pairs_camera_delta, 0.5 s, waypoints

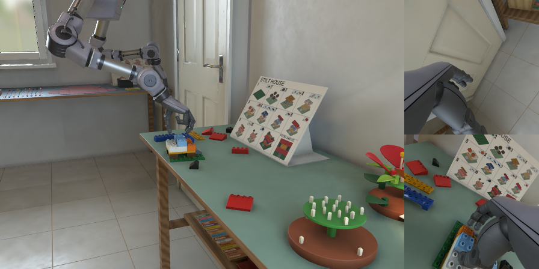R -89 -19 1352, 0 95 31, 98 -6 21, 51, tips 15 14 124, 23 80 125, 5 80 125, -11 40 66, -27 37 59. L -282 -280 2095, -49 77 42, -87 -43 -25, 96, tips 15 12 123, 26 -105 124, 5 -106 125, -16 -106 122, -39 -101 104. Base. Camera 428, 0 -97 -26

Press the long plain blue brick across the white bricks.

R: position x=-39 y=-11 z=+81 rotation rx=-1.3 ry=-8.0 rz=-2.3 grip=+40 thumb thumb_x=+0 thumb_y=-21 thumb_z=+0 index index_x=+2 index_y=+21 index_z=+0 middle middle_x=+0 middle_y=+22 middle_z=+0 ring ring_x=+0 ring_y=+0 ring_z=+0 little little_x=+0 little_y=+0 little_z=+0 | L: position x=+0 y=+0 z=+0 rotation rx=+0.0 ry=+0.0 rz=+0.0 little little_x=+0 little_y=-1 little_z=-1 | base forward=+0 left=+0 turn_left=+0.0
